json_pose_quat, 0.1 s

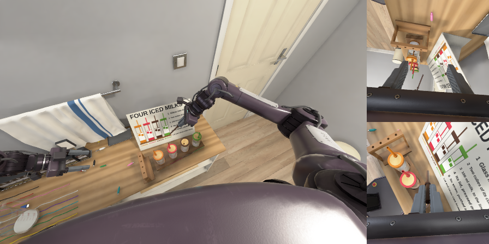R 495 -64 287, 10 50 -86, 98 -18 0, 7. L 392 407 256, 18 -69 -70, 95 30 -5, 70. Base. Camera 127 -11 831, 57 -10 -82, -18 -98 0
{"right": {"position": [0.495, -0.064, 0.287], "rotation": [0.170, -0.741, -0.616, -0.205], "gripper": 0.007}, "left": {"position": [0.392, 0.407, 0.256], "rotation": [0.299, 0.537, 0.749, -0.247], "gripper": 0.070}, "base": [0.000, 0.000, 0.000]}

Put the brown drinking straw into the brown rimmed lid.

{"right": {"position": [0.484, -0.073, 0.284], "rotation": [0.110, -0.754, -0.633, -0.132], "gripper": 0.004}, "left": {"position": [0.393, 0.407, 0.256], "rotation": [0.299, 0.538, 0.749, -0.246]}}
